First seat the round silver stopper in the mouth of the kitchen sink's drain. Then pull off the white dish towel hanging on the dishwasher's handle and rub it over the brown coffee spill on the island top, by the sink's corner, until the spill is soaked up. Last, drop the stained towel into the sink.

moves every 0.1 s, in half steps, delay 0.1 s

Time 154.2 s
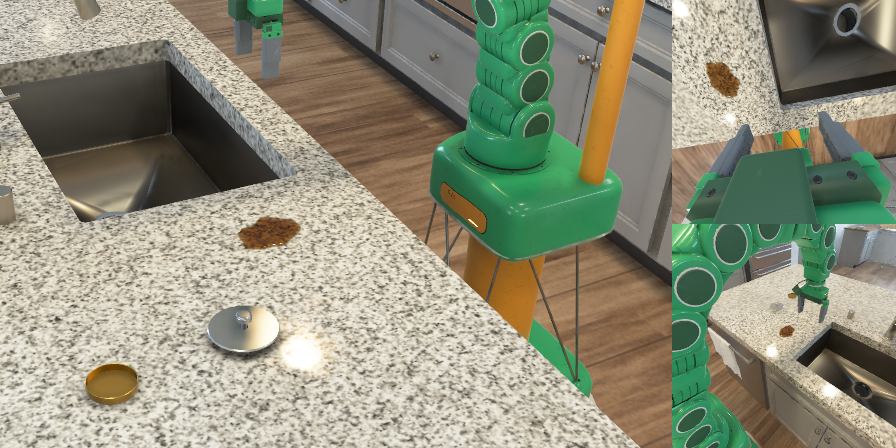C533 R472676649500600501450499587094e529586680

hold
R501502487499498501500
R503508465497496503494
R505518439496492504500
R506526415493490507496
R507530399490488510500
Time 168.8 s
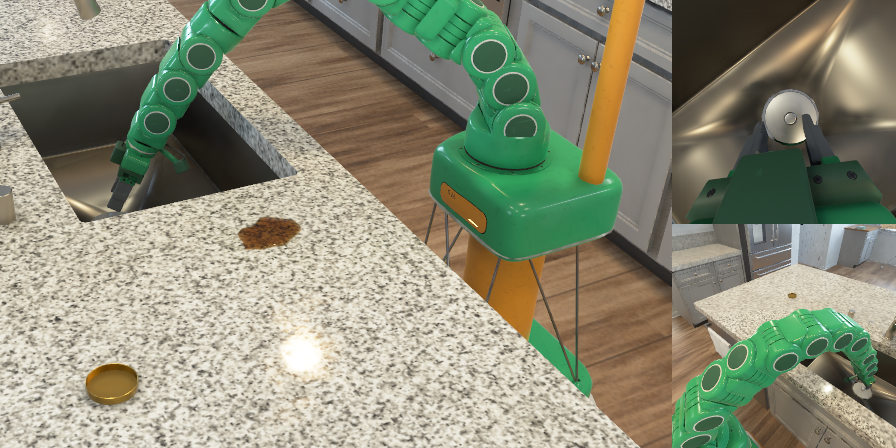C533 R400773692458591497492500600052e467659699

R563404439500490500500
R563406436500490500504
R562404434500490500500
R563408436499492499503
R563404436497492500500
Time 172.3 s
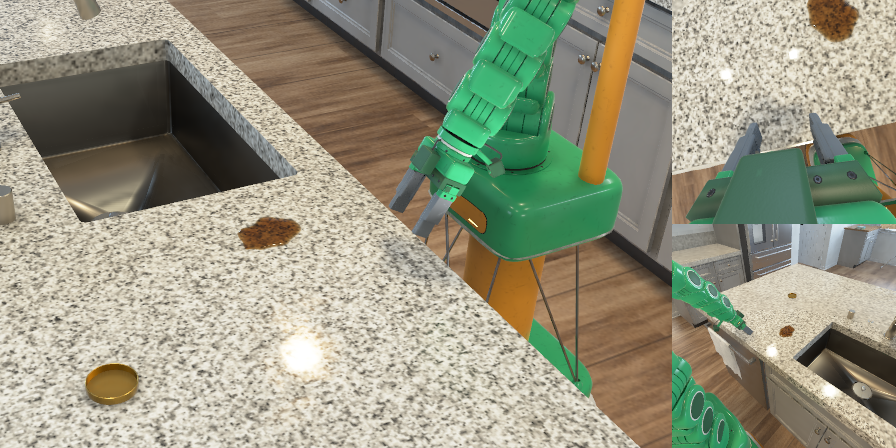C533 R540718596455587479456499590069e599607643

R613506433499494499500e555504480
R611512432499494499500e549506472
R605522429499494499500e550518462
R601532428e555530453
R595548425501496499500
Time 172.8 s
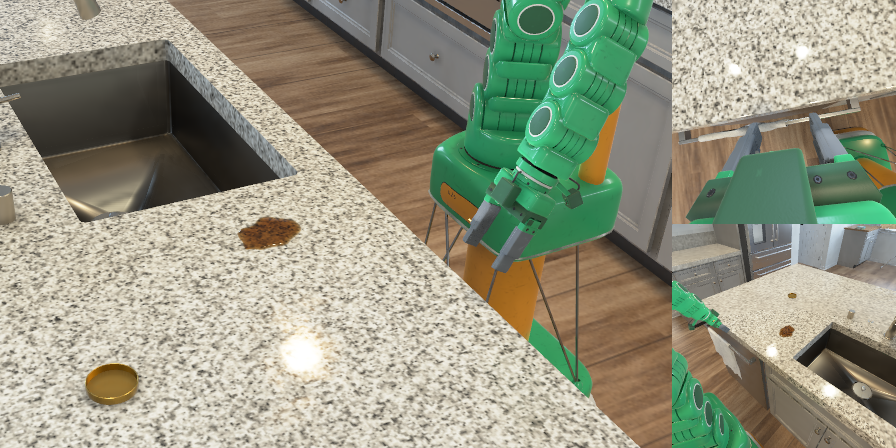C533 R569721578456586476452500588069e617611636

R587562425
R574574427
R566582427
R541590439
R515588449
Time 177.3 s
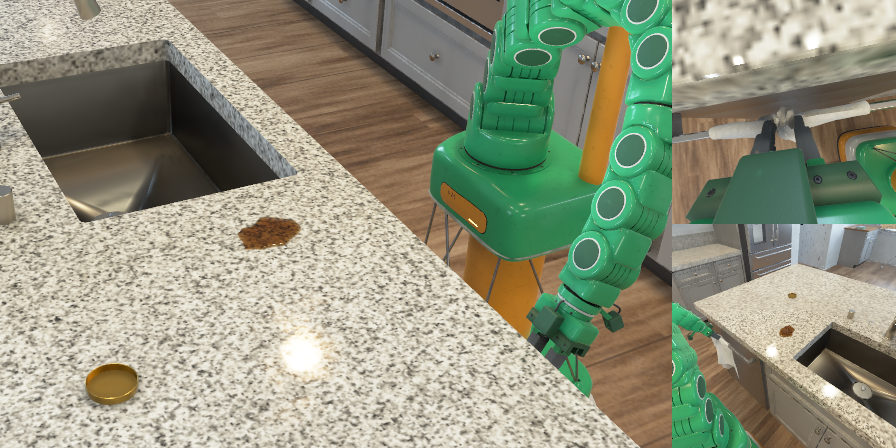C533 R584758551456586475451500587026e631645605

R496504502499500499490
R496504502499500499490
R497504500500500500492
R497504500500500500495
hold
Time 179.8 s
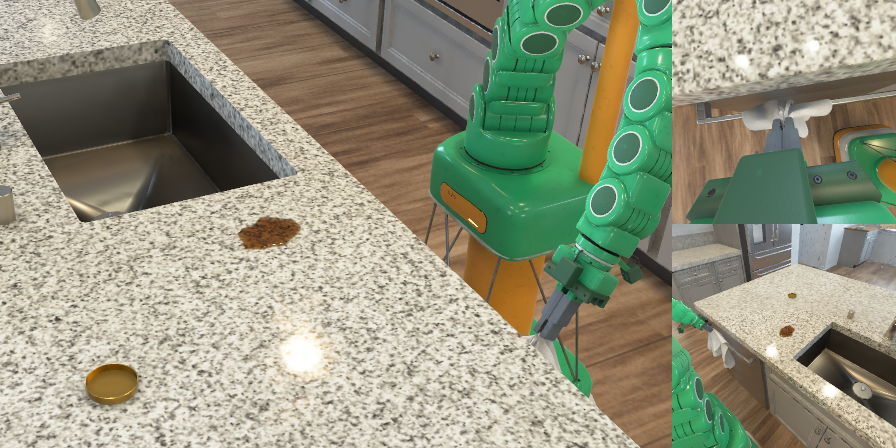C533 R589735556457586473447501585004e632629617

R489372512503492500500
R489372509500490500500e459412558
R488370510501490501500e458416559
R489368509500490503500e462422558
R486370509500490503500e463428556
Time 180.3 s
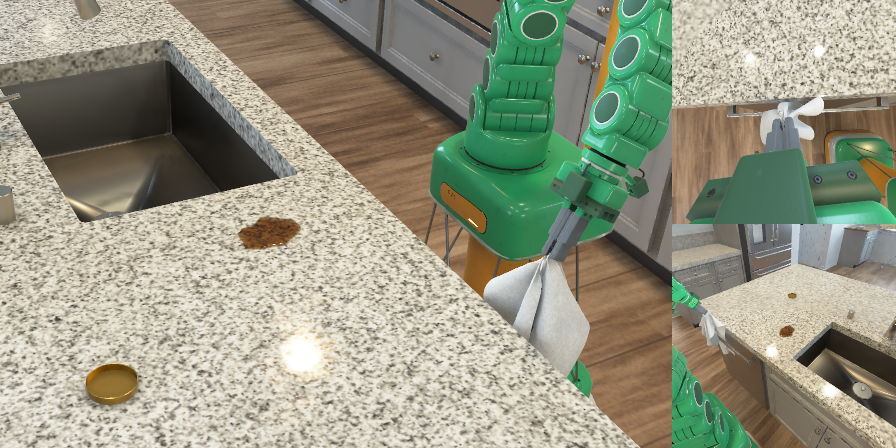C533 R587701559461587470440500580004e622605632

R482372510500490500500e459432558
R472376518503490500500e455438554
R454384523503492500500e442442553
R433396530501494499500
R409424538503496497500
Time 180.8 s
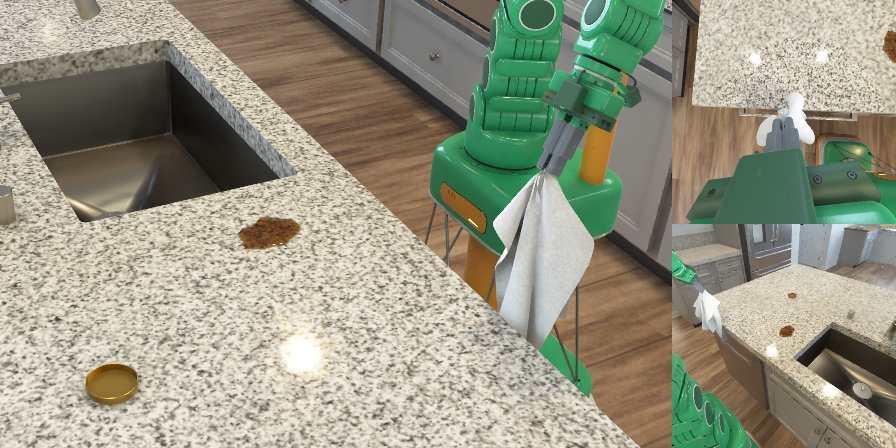C533 R581672562464587467433500574004e609587648

R394452543506498497500
R385476546507502496500
R381494547506504497500
R377508549504504496500
R378514550505506494500
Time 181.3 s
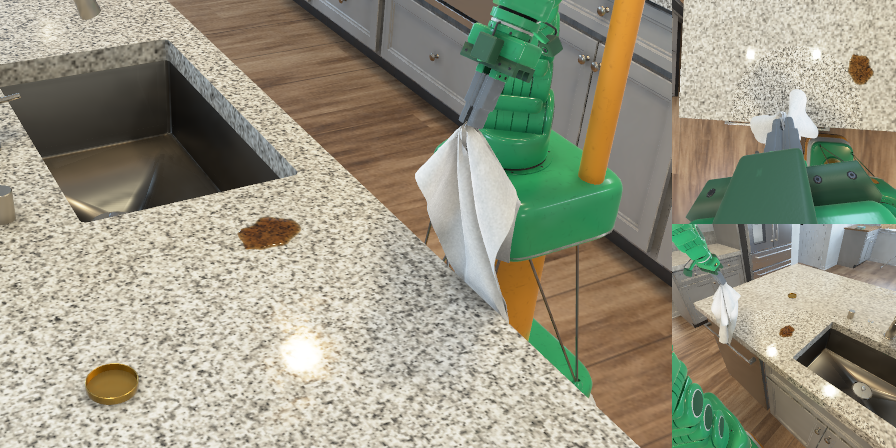C533 R550661574469590470433501574004e586580658

R381520550507506496500
R380528549507506496500e407516520
R383540549507504496500
R390550547507504496500
R397562546507504496500
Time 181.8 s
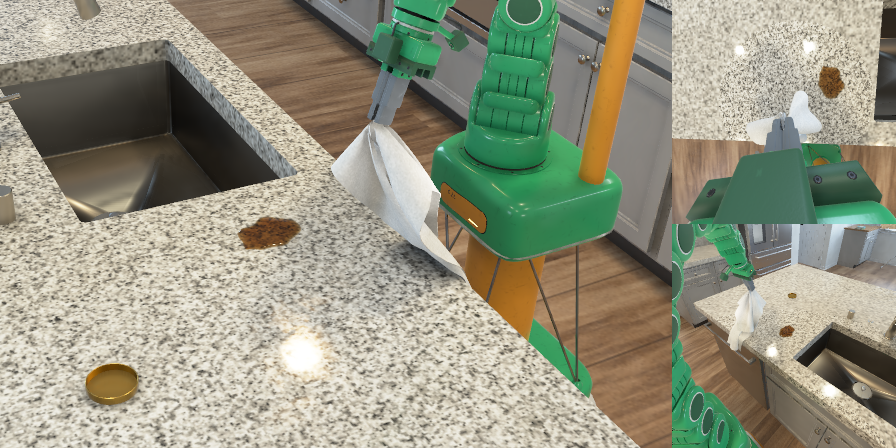C533 R519669586473593476435501576004e561583664

R404576544505504494500
R415590541505504494500
R425600536507502496500
R436608533507500496500
R444612533505500494500e429560494
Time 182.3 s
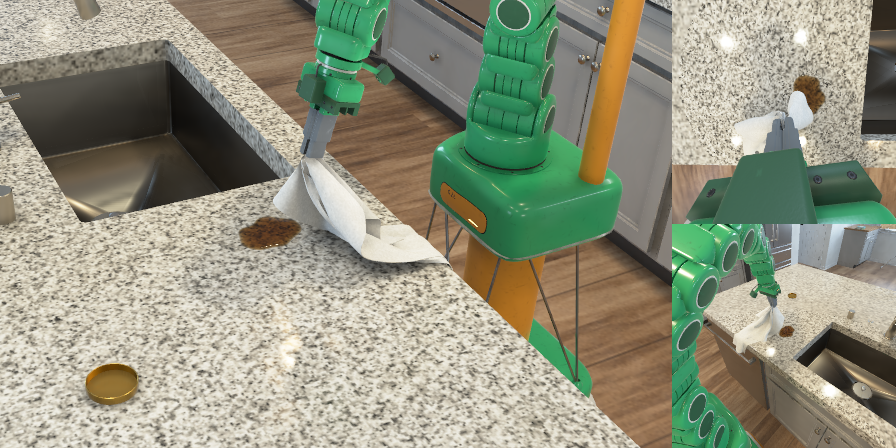C533 R496691596478596482437500578004e540594664

R446616531505500494500e428564492
R446614529504500496500e430566487
R455600524504500496500
R469588518
R482568510
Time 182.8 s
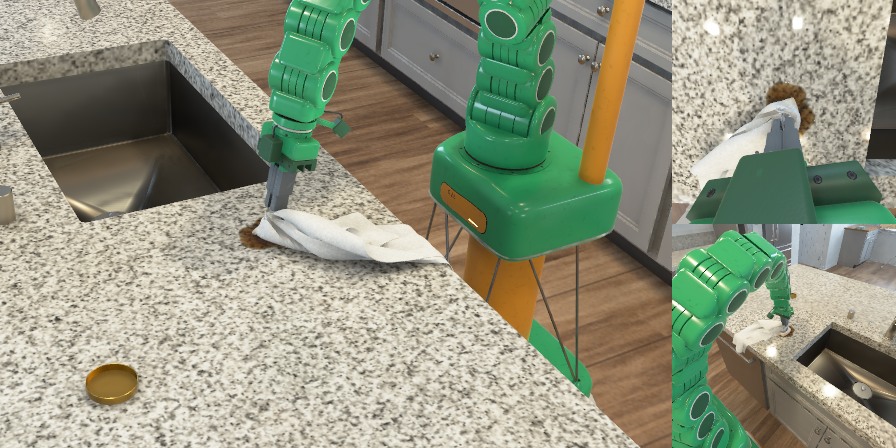C533 R484720603484598487437501578004e522610660

R495546506
R499526501
hold
hold
hold
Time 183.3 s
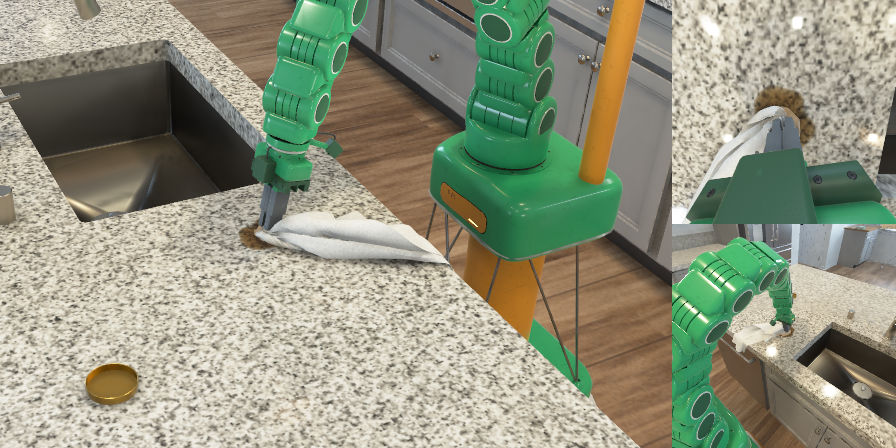C533 R482728604484598486437501578005e518616658

hold
hold
hold
R493504496
R474504484
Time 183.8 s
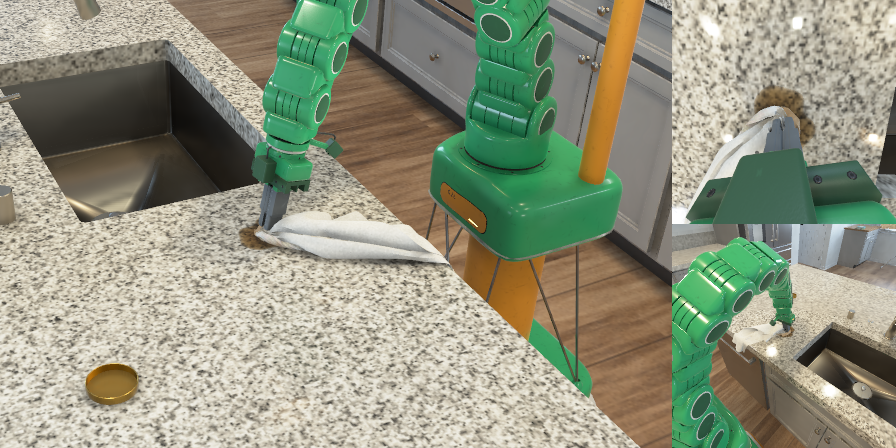C533 R482728604484598486437501578005e518616658

R462504464
R465500432
R489494427501502501500
R541496465
R573502513
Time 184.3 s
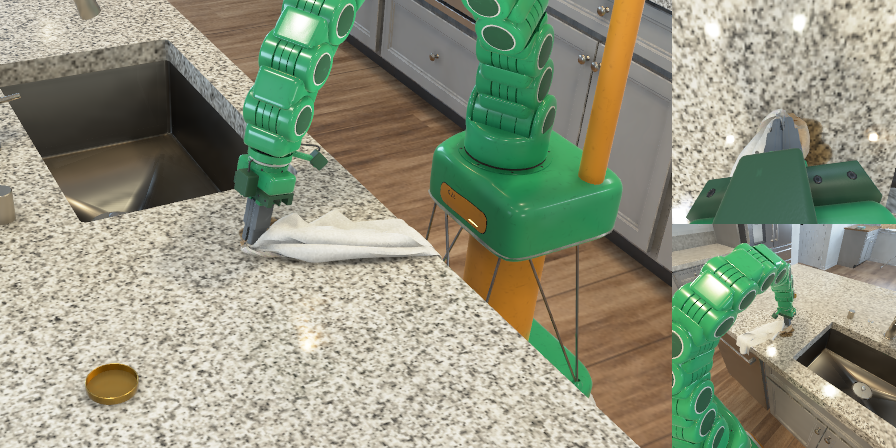C533 R477727592484598488437500578004e515620648

R571510556
R552510585
R528508601
R496512598
R454512578
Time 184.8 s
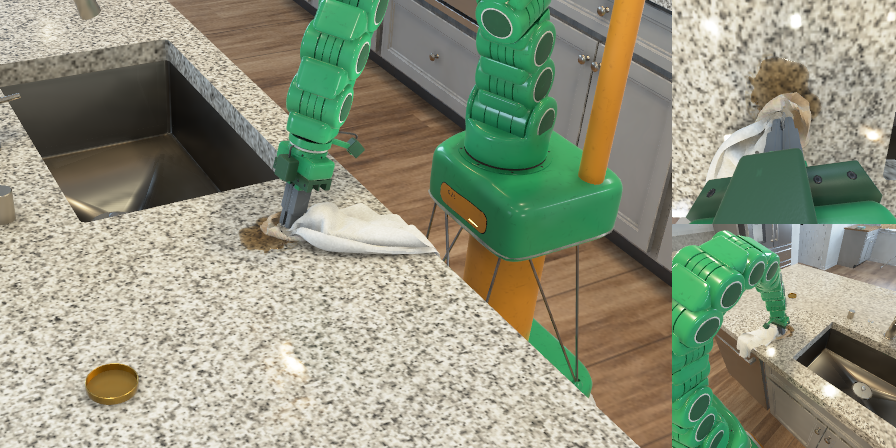C533 R490728610483598486438500578005e525613658

R425510542
R412504494
R416498449
R437494421
R463492408
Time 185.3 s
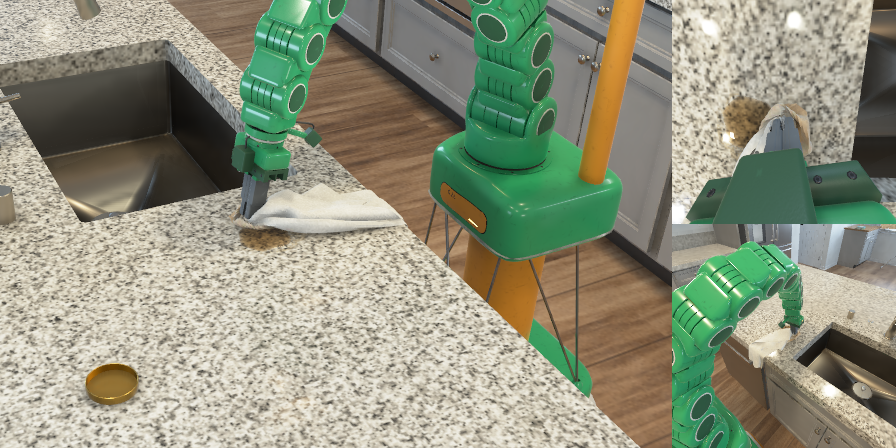C533 R472728610485598487437501578005e512617664

R497492401
R531496417
R567500464
R584500516
R575502560
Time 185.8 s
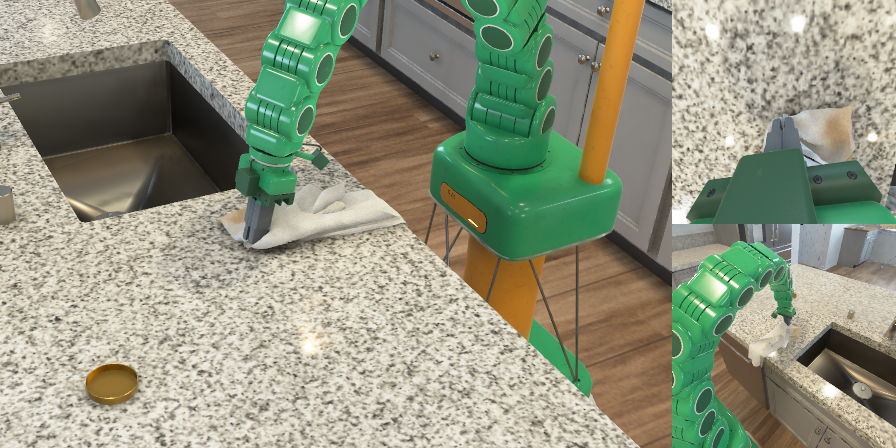C533 R479727593484598488438499578005e516619646

R555504587
R528502601
R496504598
R456504576
R423504543
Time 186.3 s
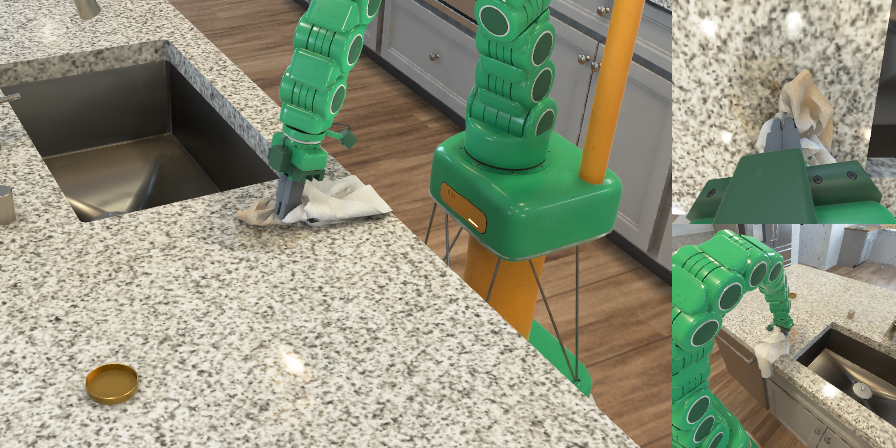C533 R486728616483598487437500578005e523612662

R413500493
R419494449
R435492420
R462492404
R497492401
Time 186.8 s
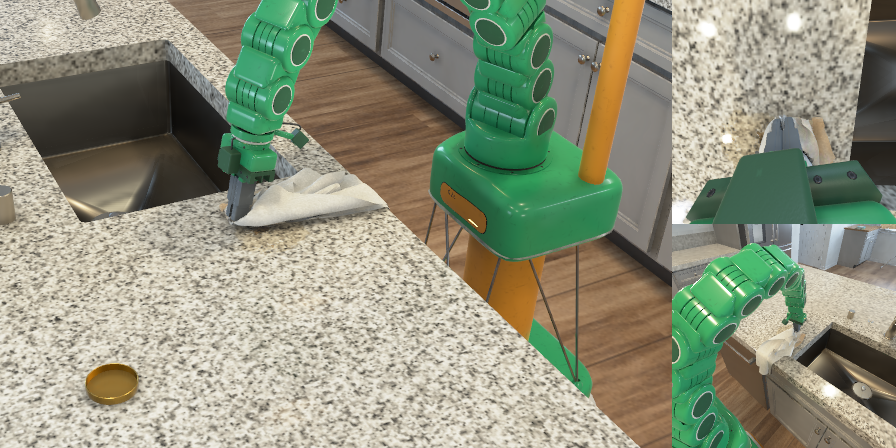C533 R467727607485598487437501578004e510618661

R531496417
R568500463
R584500513
R577502559
R555504587
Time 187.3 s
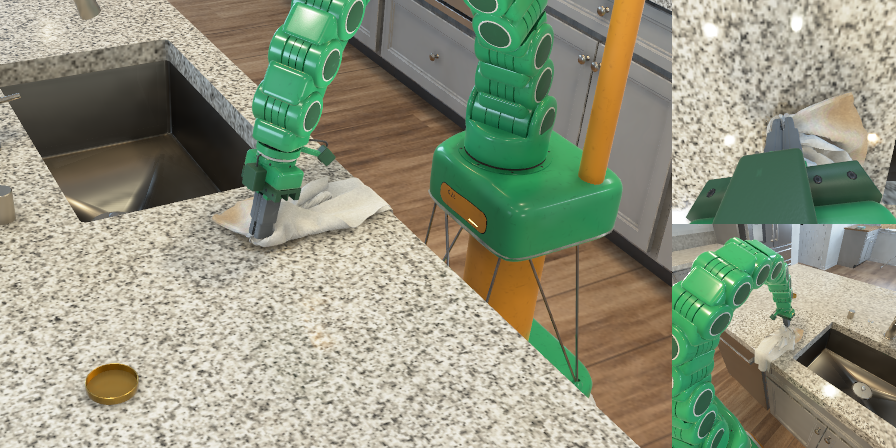C533 R481727597483598488438499578005e518616648

R528504601
R499506598
R457504578
R425502542
R412502491
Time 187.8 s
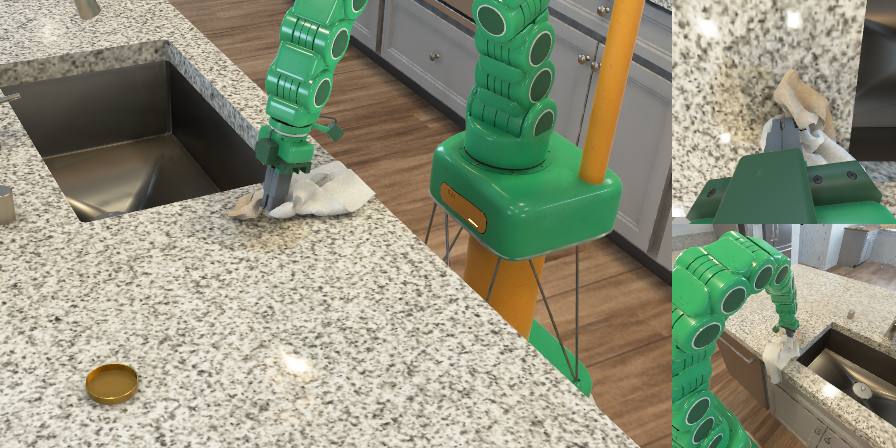C533 R480728620484598487437500578005e520612667

R419496449
R435492420
R462492404
R497496398
R530500416
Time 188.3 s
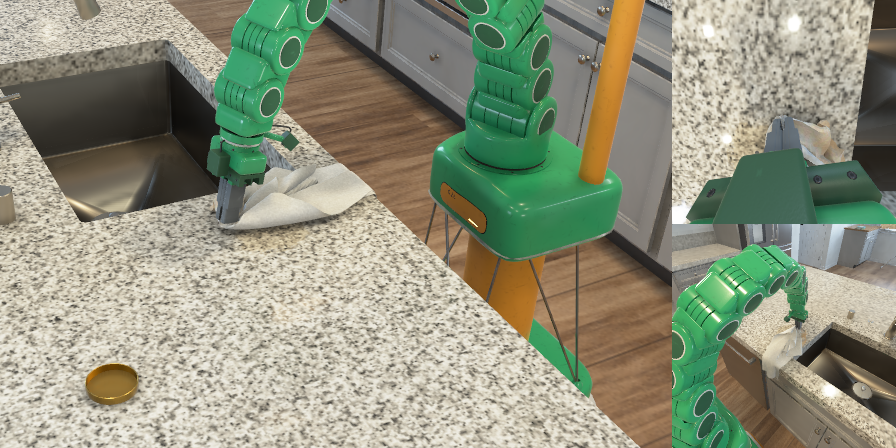C533 R464727605485598488437500578004e509619656

R567502461
R582502512
R578504557
R556504583499498499500
R530502600
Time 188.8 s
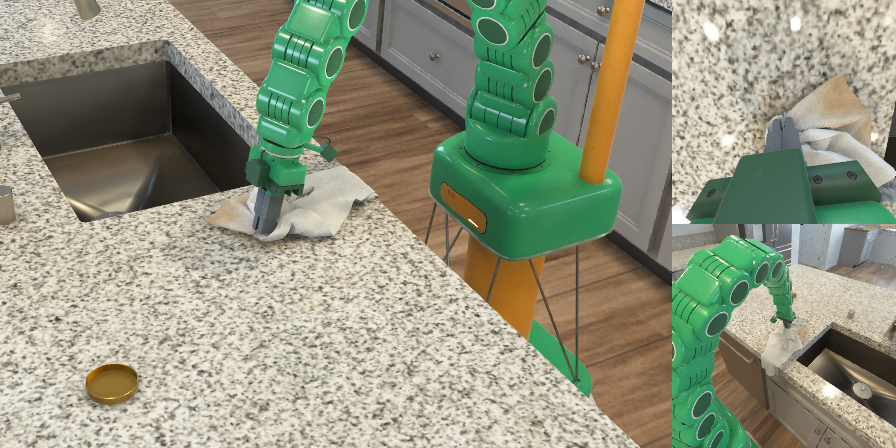C533 R481728603483598487438499578005e519615651

R499506598
R458506579
R429504546
R418502497
R427498464
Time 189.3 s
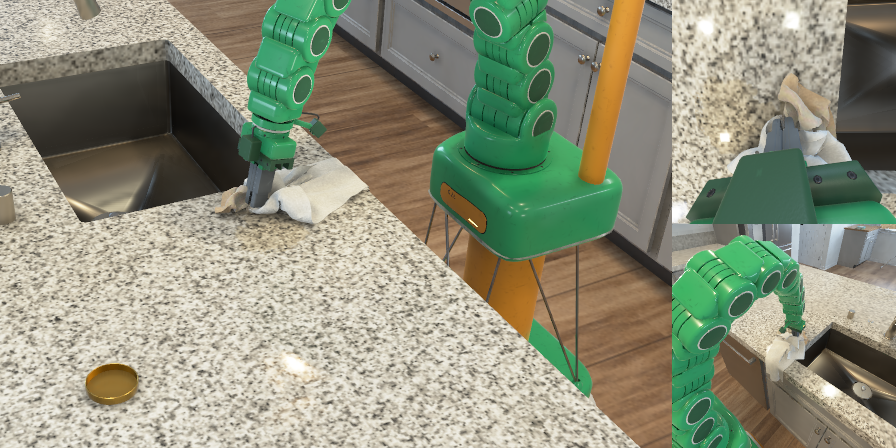C533 R473728622485598486437501578005e515614669

R446494458
R469494466
R485496481
hold
hold
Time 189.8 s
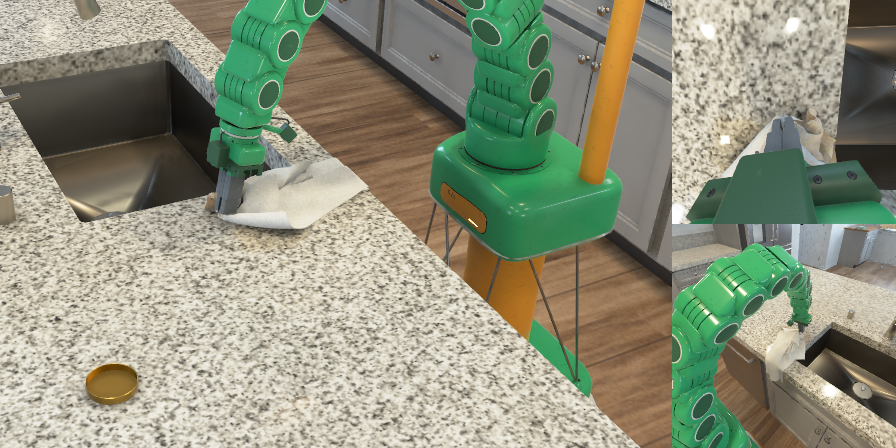C533 R463727613484598487437500578004e508618663

hold
hold
hold
R495478511
R489452526
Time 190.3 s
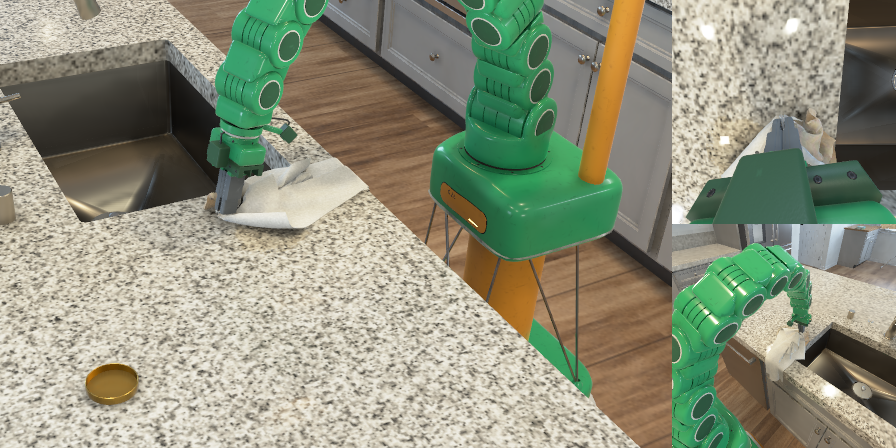C533 R463727614484598487437500578004e508618663

R486426541
R480408556500502500500
R468404572500506500500
R462414587500512500500
R454432602501518501500
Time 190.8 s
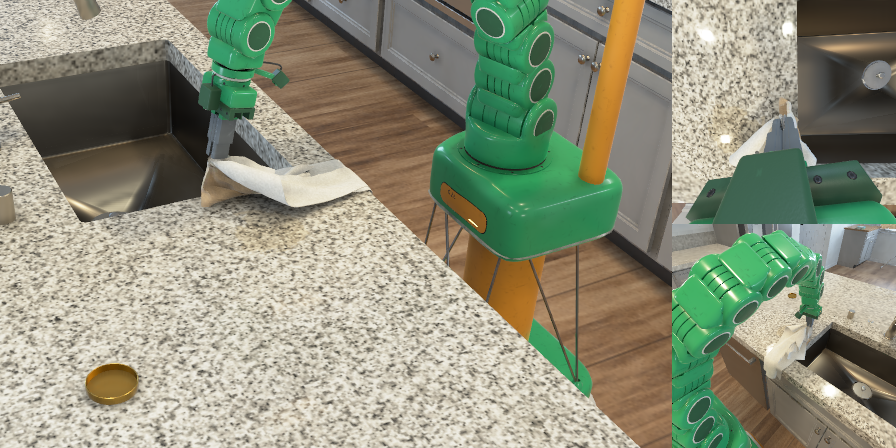C533 R457706628483598487439500579004e511608677

R448456610501524501500
R440476619500530503500e487498573
R437490622500532503500
R439500624501534501500
R440508622501534501500
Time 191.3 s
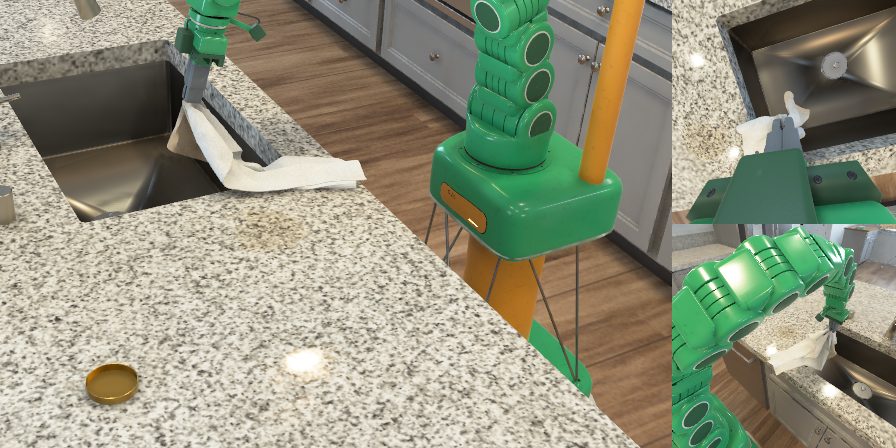C533 R442697658479597491460500592004e510604697

R447536609500530503500
R456570590500526503500
R475602553501518501500
R492618514501510501500
R501622496
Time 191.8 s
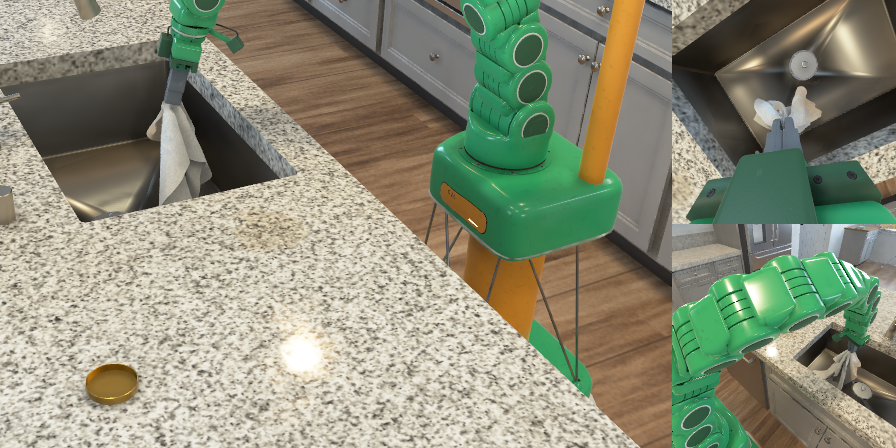C533 R431714679477597496481500598004e501612708

R505610491
R505582491
R504556493
R503530497
R501510499
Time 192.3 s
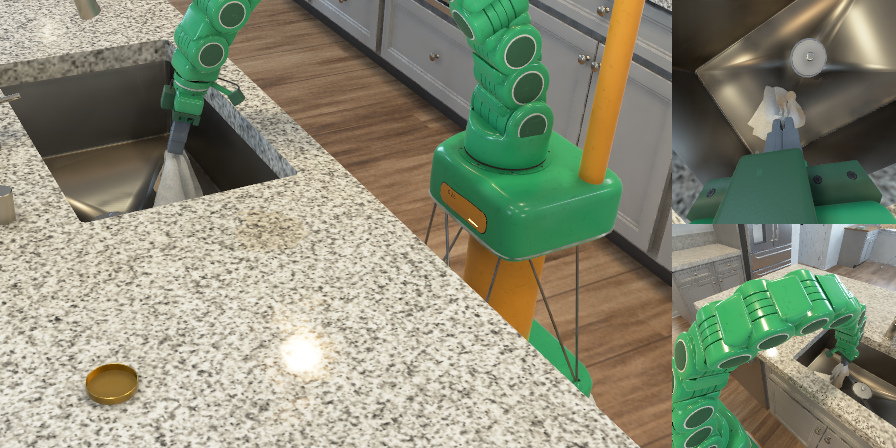C533 R432737678476597496482500598004e493624703

hold
hold
hold
hold
hold
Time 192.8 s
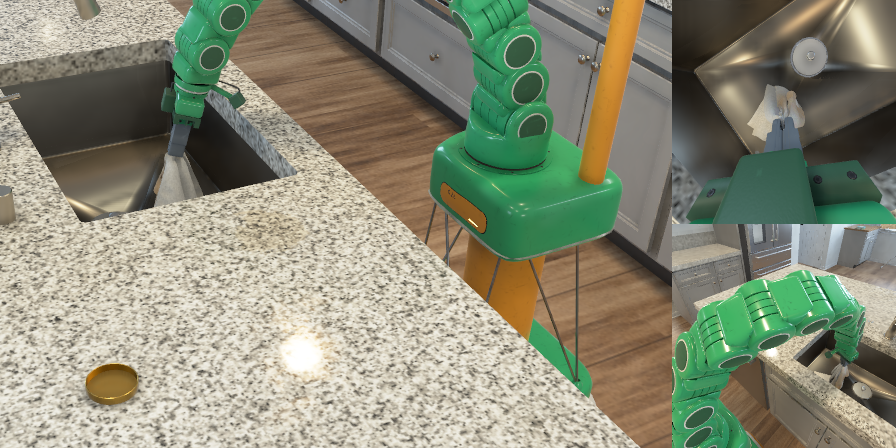C533 R432737678476597496482500598004e493625703

hold
hold
hold
hold
hold
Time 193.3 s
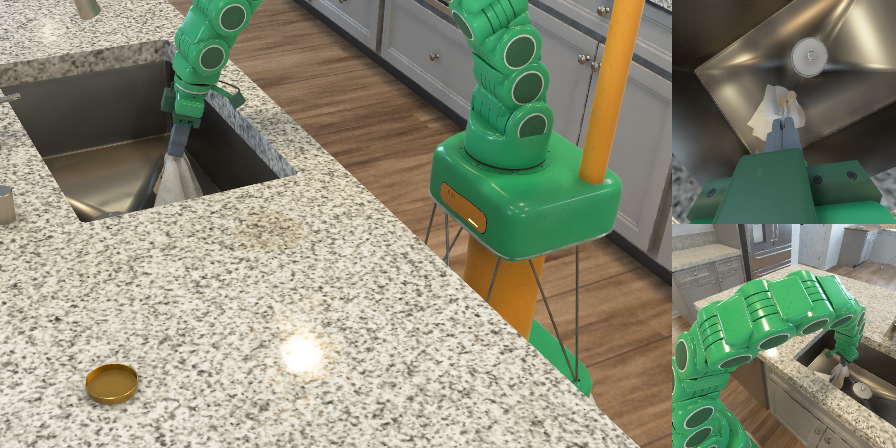C533 R432737678476597496482500598004e493625703

R500500500500500500540
R500500500500500500540
R500500500500500500540
R500498500500500500540
R500498500500500500527
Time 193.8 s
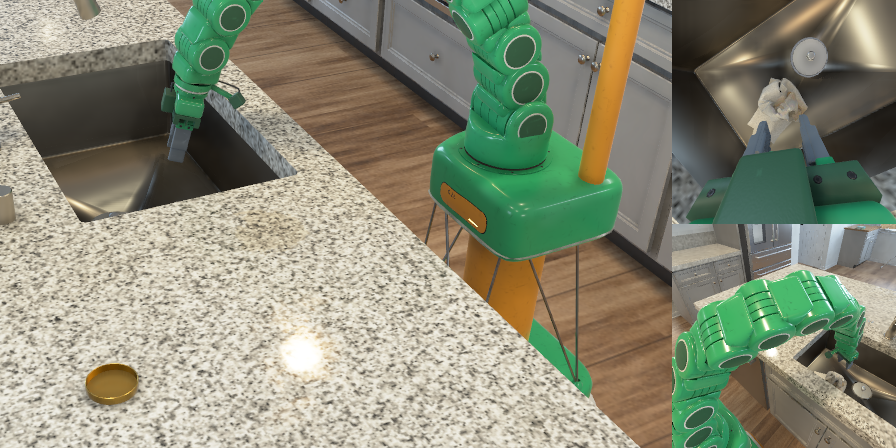C533 R432737678476597496482500598050e493625703

R500500500
R501498501
R506484503
R511466505
R517448511e530468523
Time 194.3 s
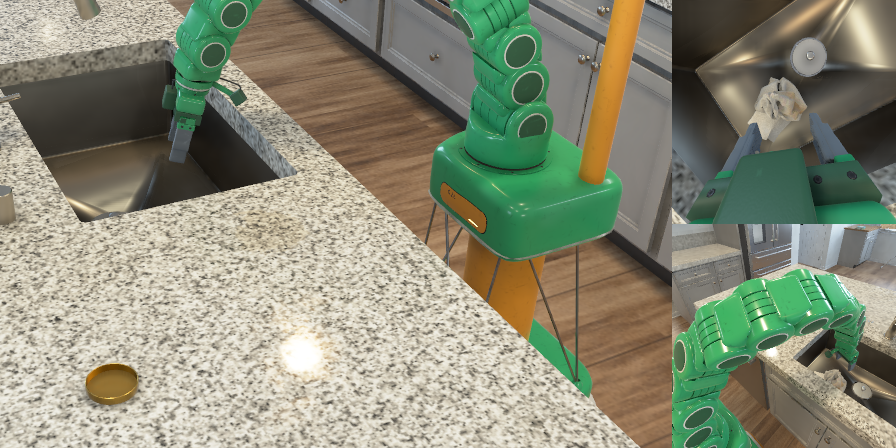C533 R433735678476597496482500598070e494624703

R524434515e539460529
R527422515e546452527
R527416515e549450527
R526422516
R524430515
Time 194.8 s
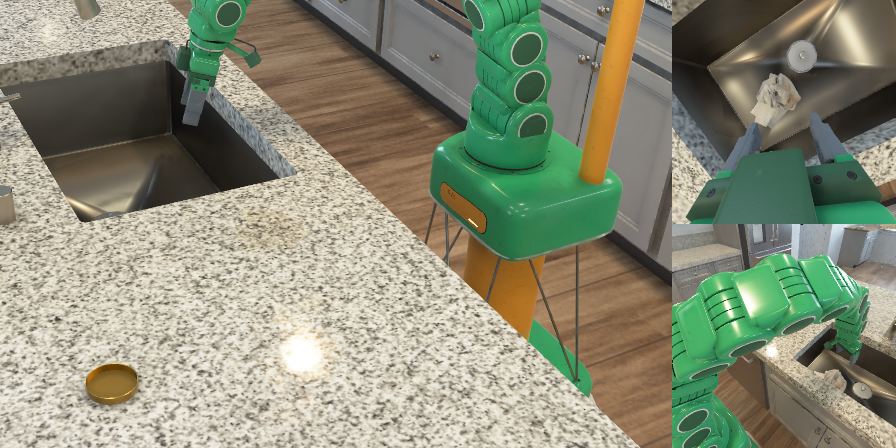C533 R439716682475597496482500598070e505613710

R519444509
R514464508
R509482505
hold
hold
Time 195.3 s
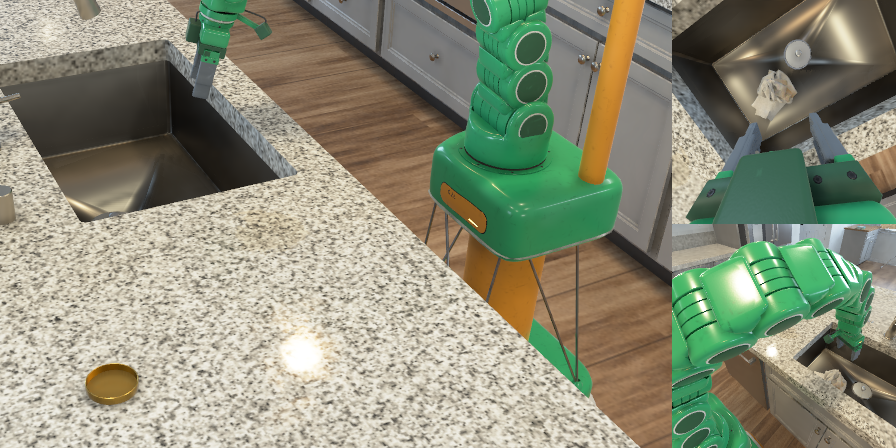C533 R443705684476597496482500598070e512606714

hold
hold
hold
hold
hold
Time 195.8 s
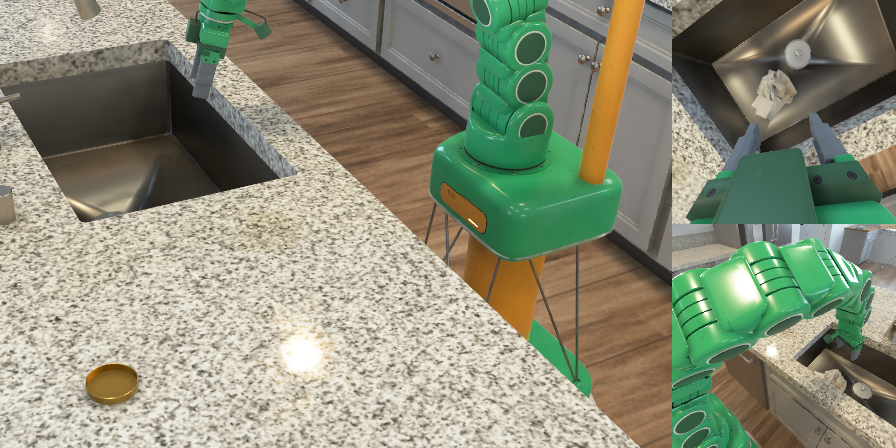C533 R443705684476597496482500598070e512606714

hold
hold
hold
hold
hold
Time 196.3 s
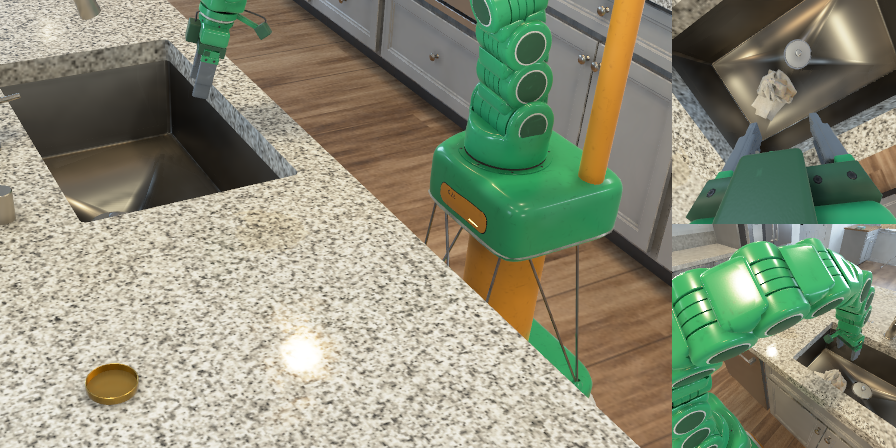C533 R443705684476597496482500598070e512606714

hold
hold
hold
hold
hold
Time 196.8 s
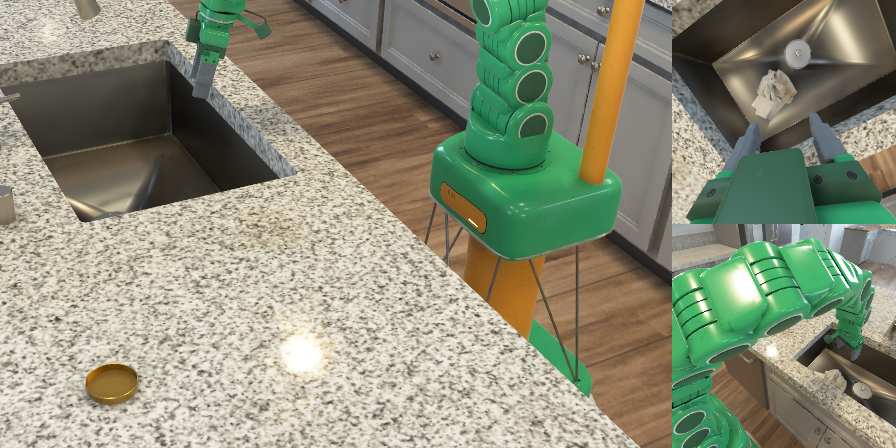C533 R443705684476597496482500598070e512606714

done
